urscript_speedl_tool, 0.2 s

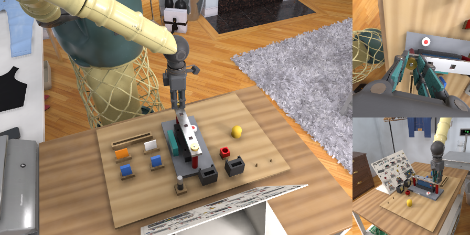R -26 740 782, -1 100 0, 10 0 -99, 23. Base. Camera 894, -3 73 69, 100 4 0

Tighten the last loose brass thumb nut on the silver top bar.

speedl(in_tool([0.000, 0.000, 0.002, -0.01, 0.01, 2.12]), a=5)
rq_move(255)
set_base([0.000, 0.000, 0.00])
